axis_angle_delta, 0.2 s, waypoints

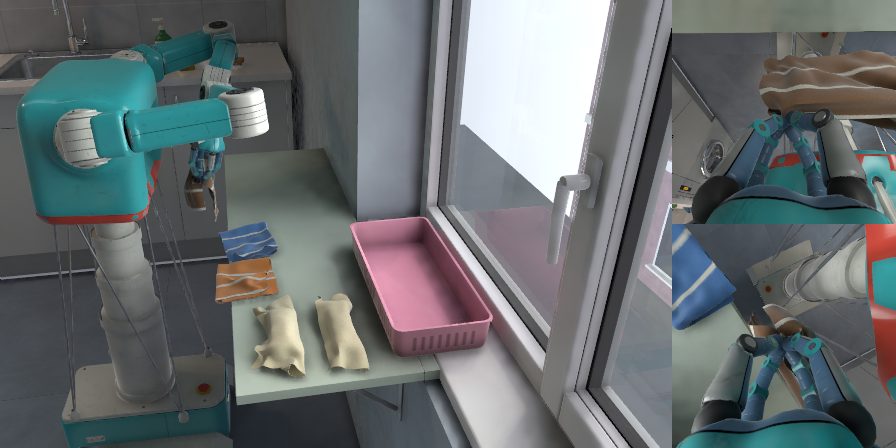R 241 11 134, -26 -9 -96, -38 93 2, 8, tips 0 -11 123, 6 0 122, 0 11 123, -7 0 123. L 233 175 136, -28 -1 -96, 70 -69 -20, 5, tips 0 11 121, 1 0 123, 0 -7 122, -11 0 121. Base. Camera 376 -1494 768, 12 88 -47, 99 -14 -1

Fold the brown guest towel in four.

right position: 0.1 -0.1 -1.9; rotation: -0.29 0.96 0.00 0.5; gripper: 0.0; thumb: 0.0 2.1 -1.4; index: -2.8 0.0 -2.3; middle: 0.0 -3.2 -2.5; ring: 3.0 0.0 -2.4
left position: 0.0 0.1 -1.9; rotation: -0.21 0.71 0.67 0.7; gripper: 0.0; thumb: 0.0 -1.8 -1.2; index: -2.8 0.0 -2.6; middle: 0.0 2.9 -2.4; ring: 2.7 0.0 -1.9
base: 0.0 0.0 0.0
